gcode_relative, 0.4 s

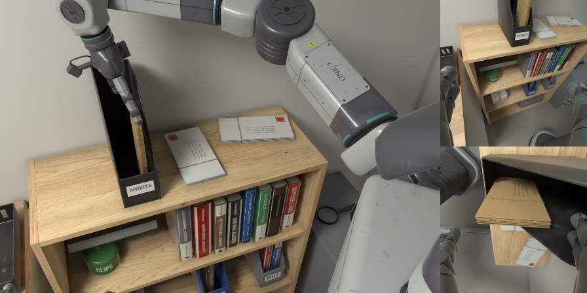R 595 -357 1314, -18 -15 -97, 76 -65 -4, 126, tips 0 -73 146, 12 75 147, -12 74 147. L 448 62 1261, 32 -82 -47, -92 -38 3, 126, tips 0 75 145, 12 -74 147, -12 -74 147. Camera 113 239 1822, 30 -70 -65, -91 -40 1

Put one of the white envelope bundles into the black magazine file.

T1 G91 G1 X-21.0 Y-14.1 Z57.8 A2.6 B-3.5 C-6.6 S126.1
T1 M100 (thumb) 0.0 -1.5 -0.7
T2 G91 G1 X-0.1 Y1.3 Z-0.1
